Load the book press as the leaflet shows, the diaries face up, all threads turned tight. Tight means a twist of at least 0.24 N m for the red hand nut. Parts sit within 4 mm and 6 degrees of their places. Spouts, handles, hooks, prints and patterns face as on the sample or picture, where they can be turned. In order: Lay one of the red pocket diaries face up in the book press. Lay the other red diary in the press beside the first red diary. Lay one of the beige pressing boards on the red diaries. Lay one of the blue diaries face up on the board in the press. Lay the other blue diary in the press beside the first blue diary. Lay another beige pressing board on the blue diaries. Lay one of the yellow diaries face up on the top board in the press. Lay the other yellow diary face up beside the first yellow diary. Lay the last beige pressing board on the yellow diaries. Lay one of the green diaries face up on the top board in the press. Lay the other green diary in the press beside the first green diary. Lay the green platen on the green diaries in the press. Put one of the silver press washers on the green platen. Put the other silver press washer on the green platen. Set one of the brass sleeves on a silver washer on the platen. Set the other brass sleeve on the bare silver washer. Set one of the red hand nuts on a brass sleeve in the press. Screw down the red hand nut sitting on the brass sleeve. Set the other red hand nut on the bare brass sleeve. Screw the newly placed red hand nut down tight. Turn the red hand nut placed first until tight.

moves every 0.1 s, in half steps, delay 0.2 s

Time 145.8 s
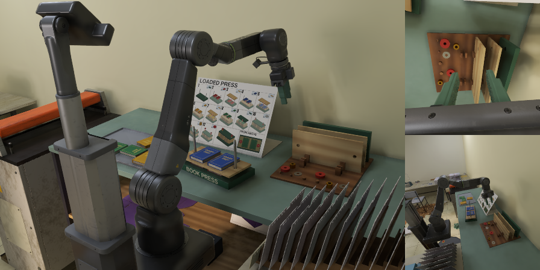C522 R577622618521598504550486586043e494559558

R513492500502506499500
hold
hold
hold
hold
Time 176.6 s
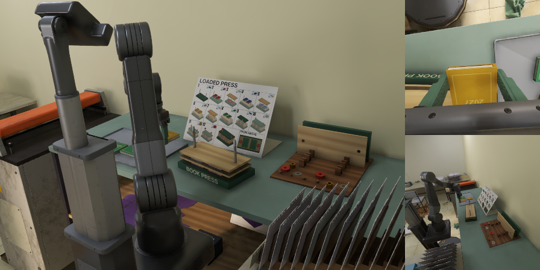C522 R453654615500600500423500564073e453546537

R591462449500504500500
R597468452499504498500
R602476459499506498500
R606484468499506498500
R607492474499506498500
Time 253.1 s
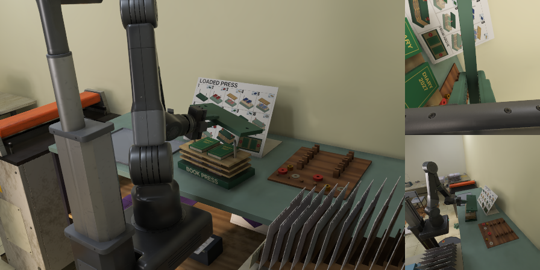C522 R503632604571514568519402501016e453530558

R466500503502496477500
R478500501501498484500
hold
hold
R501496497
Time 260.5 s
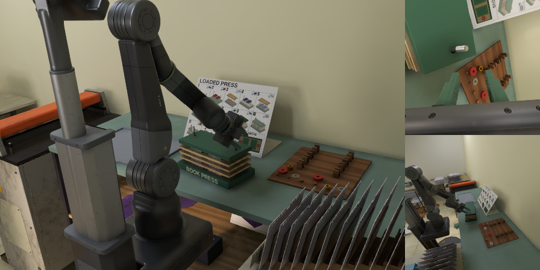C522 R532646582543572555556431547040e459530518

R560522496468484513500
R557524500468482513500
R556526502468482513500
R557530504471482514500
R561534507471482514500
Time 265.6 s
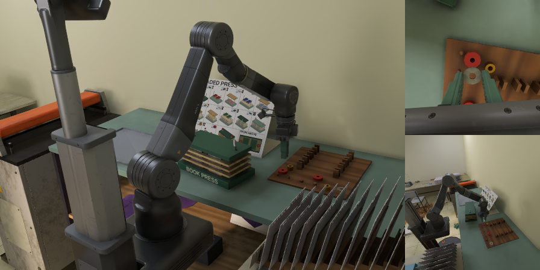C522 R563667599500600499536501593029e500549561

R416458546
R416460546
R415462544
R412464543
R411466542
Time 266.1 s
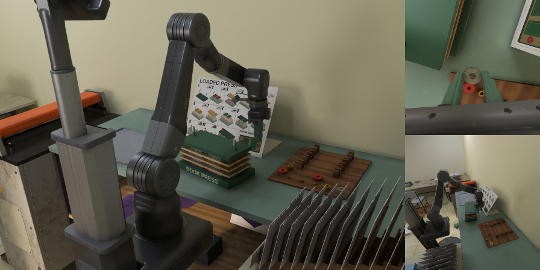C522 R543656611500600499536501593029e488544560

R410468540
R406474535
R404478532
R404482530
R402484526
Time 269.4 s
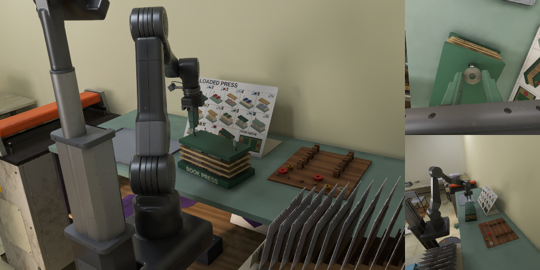C522 R484649631500600499536501593029e461539558

R499512498
R499516498
R500500500
R501496497
hold
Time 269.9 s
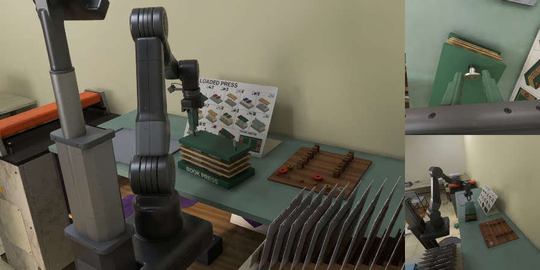C522 R484650631500600499535500594029e461539559

hold
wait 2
R499492498
R499488498
R501486497
R501488497
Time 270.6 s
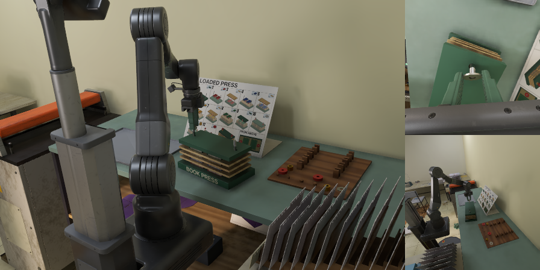C522 R484649631500600499536501593029e461539558

R499492498
R499496498
hold
hold
R501500497
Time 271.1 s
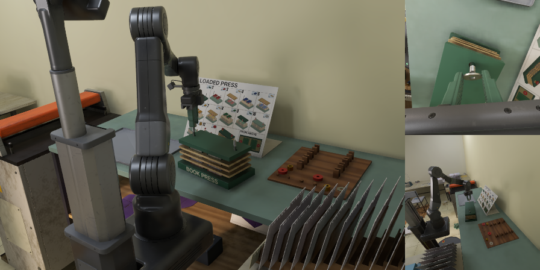C522 R484647631500600499536501593029e461538557

R499504498501500502500
R499508498
R501510497
R501510497
R499510498
R499510498
R501510497
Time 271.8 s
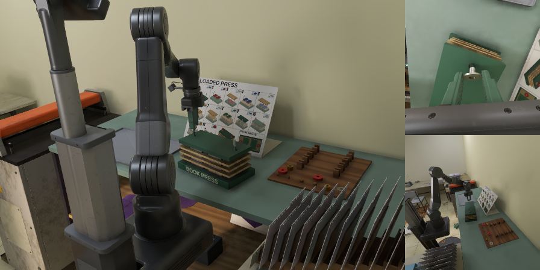C522 R484650631499600500536501593029e461539559

R501512497
R500500500
R499498498
hold
hold
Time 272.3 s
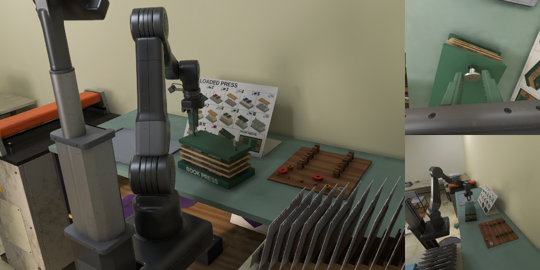C522 R484650631499600499536501593029e461539559

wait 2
R501508497
R501518497
R501530497
R499538498
R501534497
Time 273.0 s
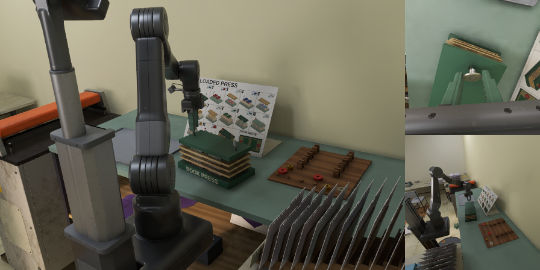C522 R484652631499600500535500594029e462540560

R501526497500500500511
R501512497
hold
hold
hold
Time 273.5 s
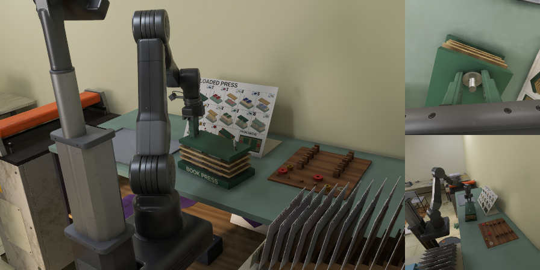C522 R484659631499600500536501593027e462541564

hold
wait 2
R502488499
R502470499
R502446499
R506432495
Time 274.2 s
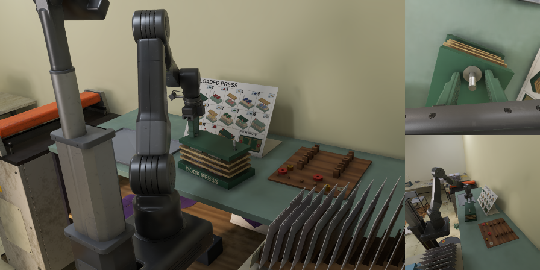C522 R484657631499600500536501593038e462541563

R535444477
R567468460
R587490450
R593504448
R594510447
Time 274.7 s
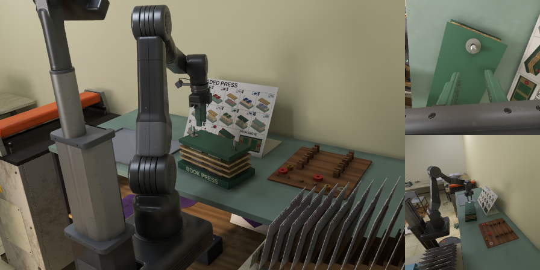C522 R497645624499600500536501593038e465537553

R592512446
R592512446
R593512448
R593514448
R593514448
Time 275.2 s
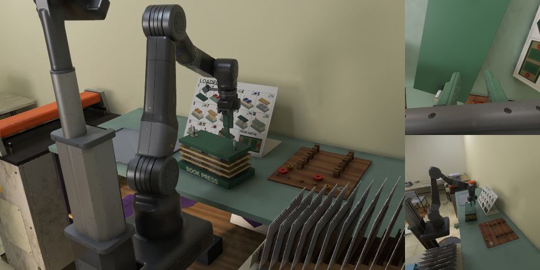C522 R523648610499600500536501593038e475537551

R593516448
R592516446
R590516447
R591518449
R591520449
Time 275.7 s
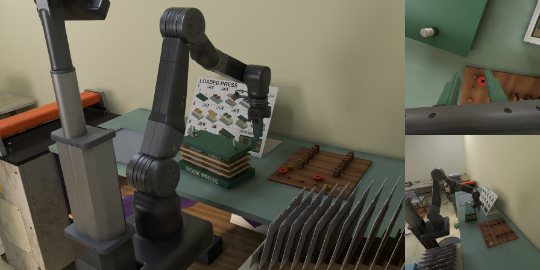C522 R549652596499600500535501593038e488541551

R590520447
R588520448
R589524449501500497500
R589526449
R589526449499500498500
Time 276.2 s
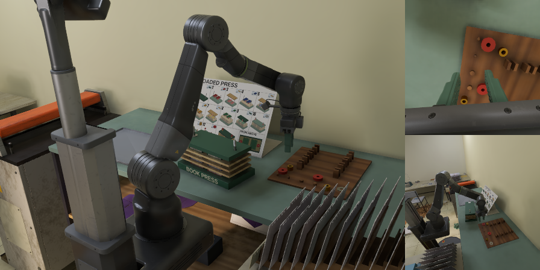C522 R574659582499600500535500594038e505547551

R587528450
R585532451
R585536451
R582540453
R569544459
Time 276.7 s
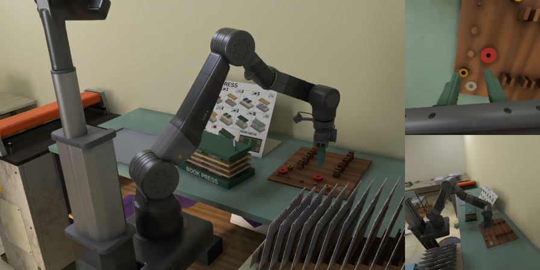C522 R599668568499600500535500594038e524559549

R552548469
R527542483
R508532494
R499516498
R497504499499500498500
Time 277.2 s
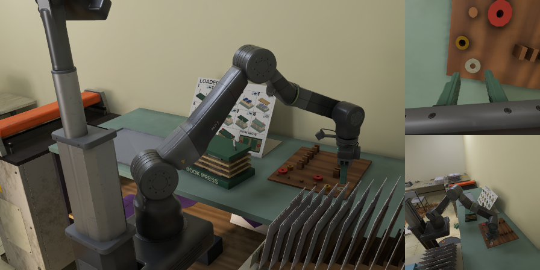C522 R612679561499600500535500594038e535569547

hold
R498496501
hold
hold
R496496502
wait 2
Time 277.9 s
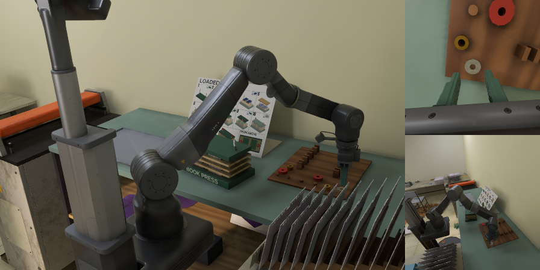C522 R612680561500600499535501594038e535570548

R496498500
hold
hold
R496506500
R494516501
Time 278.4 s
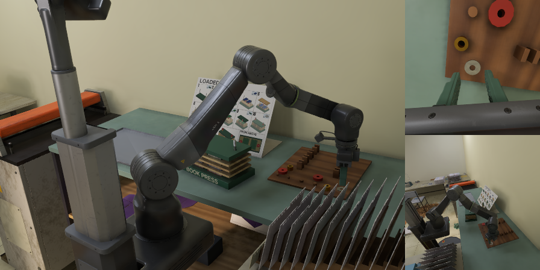C522 R611680561500600499535501594038e535570548

R494522501
R496524500
R496524500
R497520499
hold
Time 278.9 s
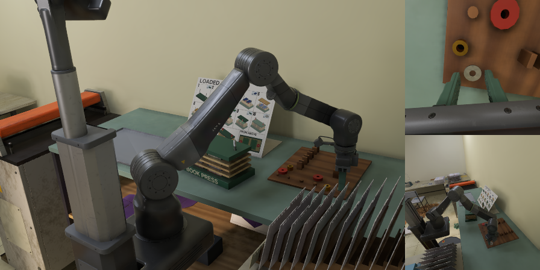C522 R611686561500600499535501594038e537573549

R498500501
R498498501502500499462
hold
hold
hold
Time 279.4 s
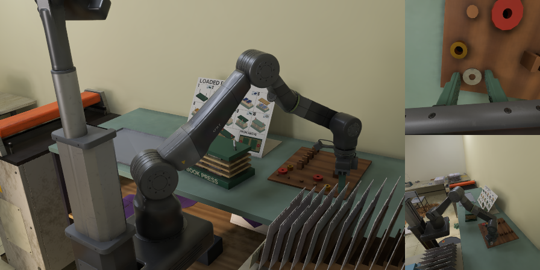C522 R611688562500600500535500594038e537573549

hold
hold
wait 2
R497484499
R496470500
R490448502
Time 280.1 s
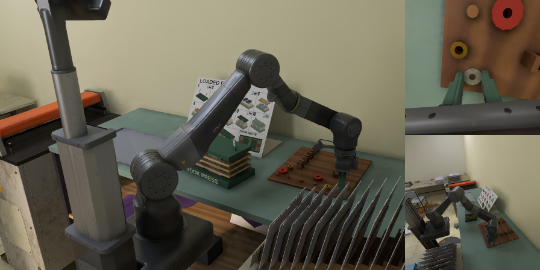C522 R611687562500600500535500594027e537573549

R478434506
R451436514
R423448525498500501500
R409456532
R404462532
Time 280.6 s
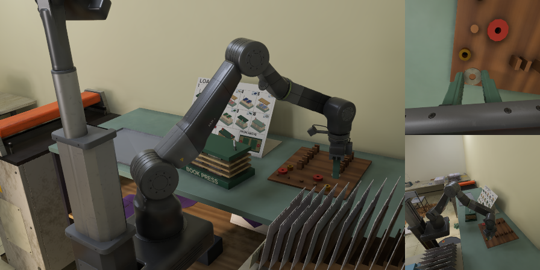C522 R601672565500600500535500594027e526561548

R404466532
R404466532
R404464532
R404464532
R404466532
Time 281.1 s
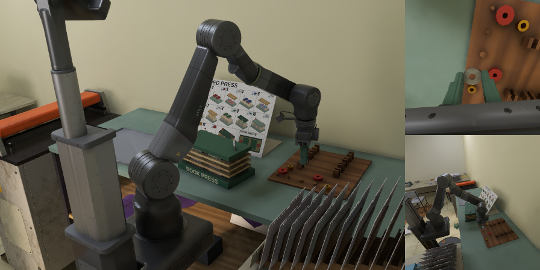C522 R575662574500600499535500593027e506547548

R404466532
R404464532
R406464531
R406466531
R406466531
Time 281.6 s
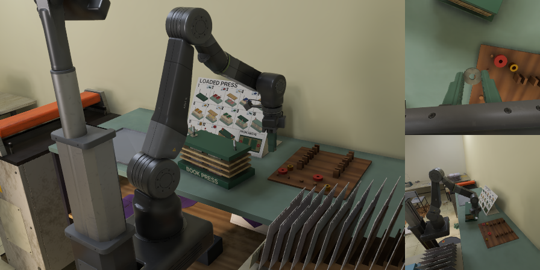C522 R551654582500600499535501594027e490539546

R413468527
R427474523
R448480516
R466486512
R483494506
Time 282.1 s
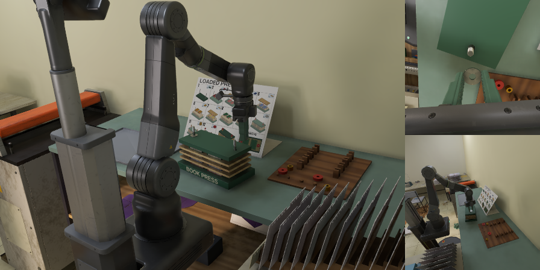C522 R528646590500600499535501594027e473533538

hold
hold
hold
hold
hold
hold
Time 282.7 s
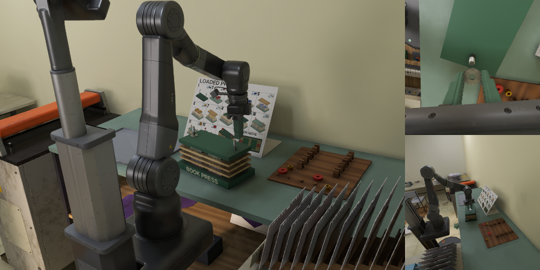C522 R526645591500600499535501594027e472533538

R501500497
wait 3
R497500499
R494502501
R492504502
R492506502
R490506502
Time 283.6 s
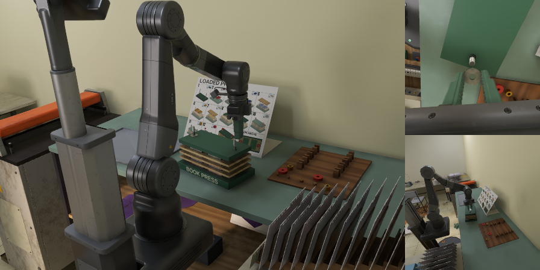C522 R525645591500600499535501593027e472533538

R490506502
R490504502
R490504502
R492506502
R494508501
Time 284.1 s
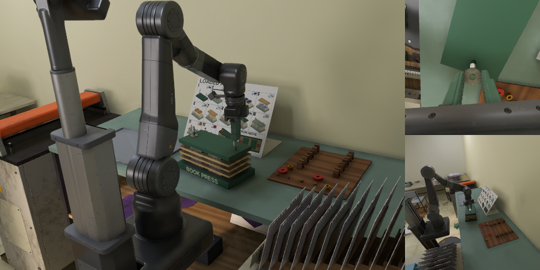C522 R523647592500600499535501593027e471533539

R496510502
R498510501502500499500
R499510498
R499510498
R500510500
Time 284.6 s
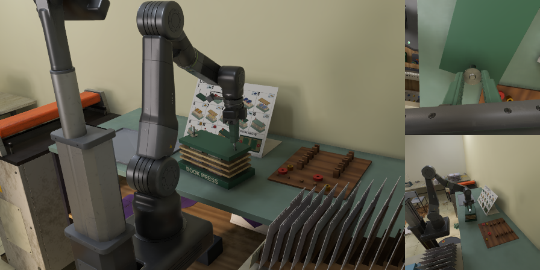C522 R522650592500600500535500594027e472534540

R500510500
R499510498
R499512498
R499512498
R499510498
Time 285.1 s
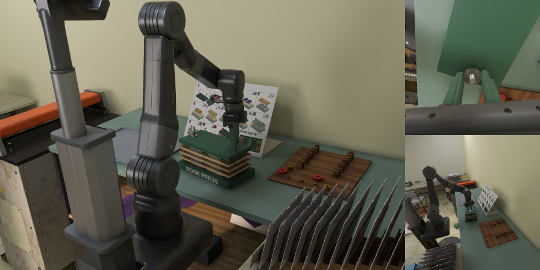C522 R522653592500600500535500594027e473534542

R499510498
R499510498
R499510498
R500510500
R500510500
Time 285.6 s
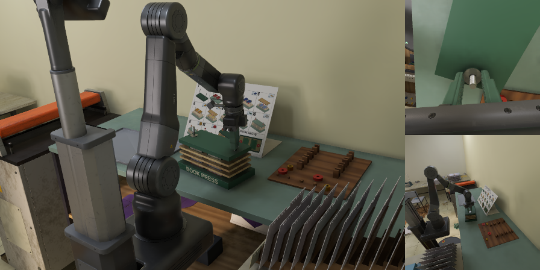C522 R522656592500600500535500594027e474535544

R499510498
R499506498500500500511
hold
hold
hold
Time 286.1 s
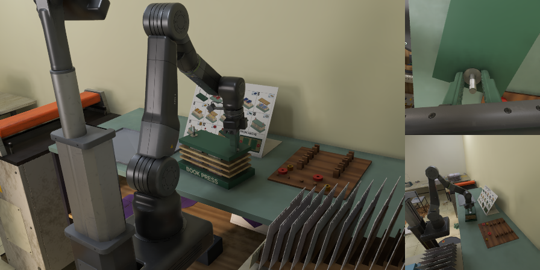C522 R522658592500600500535500594027e475535545

hold
hold
R499488498
R499474498
R499450498
R504438500500498500500
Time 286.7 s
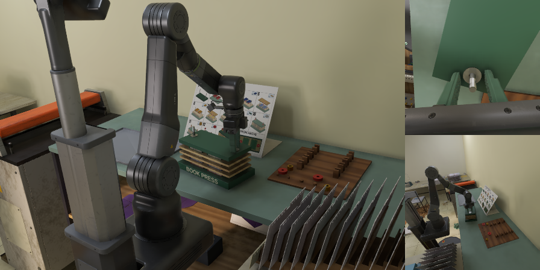C522 R522656592500600500535500593038e474535543

R529460504500492500500
R559492512500486500494
R578524516500482500500
R585542517500480500500
R587550516500480500500
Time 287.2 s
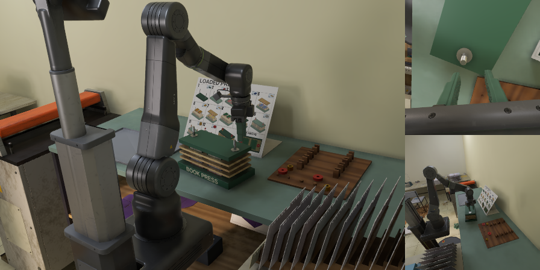C522 R531648594500600500528500596038e475535542

R587550516499480498500
R587550516499480498500
R587550516501480497500
R586548515502480499500
R584548514500480500500
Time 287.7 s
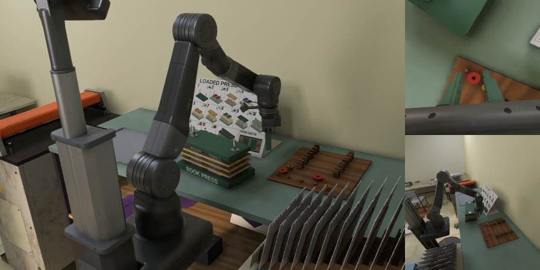C522 R555663599500600499509501600032e494545557

R570550513499482498500
R552550511501486497500
R529542504
R512530501
R501516502
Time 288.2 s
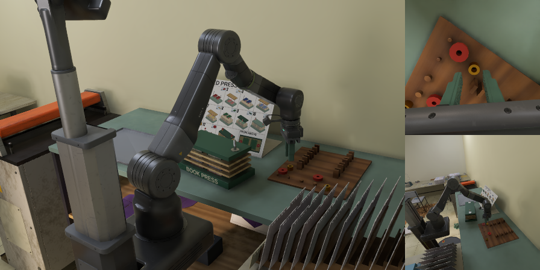C522 R575677603500600500493500600032e511559566

hold
hold
hold
R497498499500498500500
hold
R497502499500496500500
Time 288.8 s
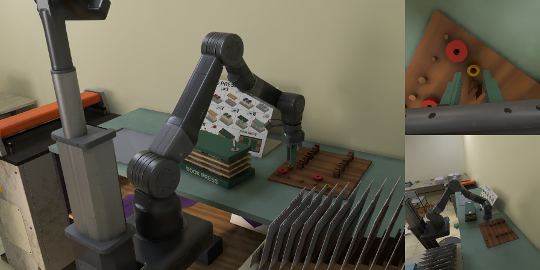C522 R575680603500600500493500600032e513561568

R496508500500490500500
R496518502500488500500
R496524502500490500500
R497526499
R497524499
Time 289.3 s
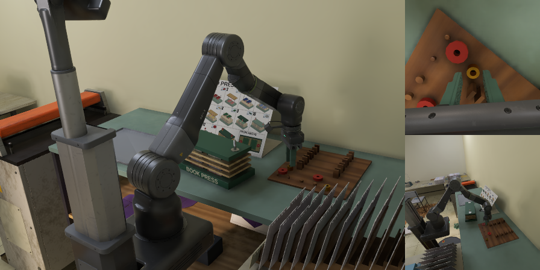C522 R575683603500600500486500599032e514563569

R497514499
R497504499
hold
R499498498500500500468
hold
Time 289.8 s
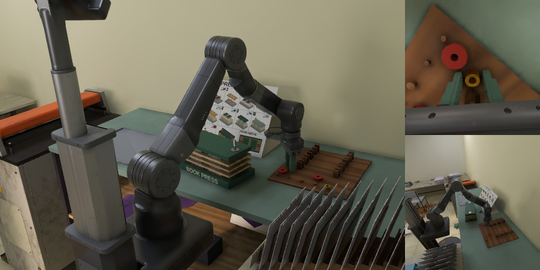C522 R575687603500600500484500599032e516565570

hold
R497498499
hold
hold
hold
hold
